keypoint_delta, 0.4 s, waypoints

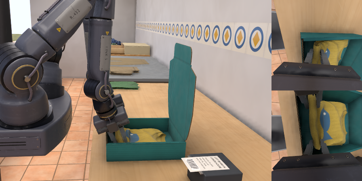R -42 407 872, 31 90 30, 93 -36 10, 25. L -59 407 999, 36 93 -4, 93 -36 11, 25. Base. Camera 458, 1 25 97, 100 -3 0

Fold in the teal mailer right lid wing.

R500486500487504498497504499 L500487501497502499488502498 B500500500
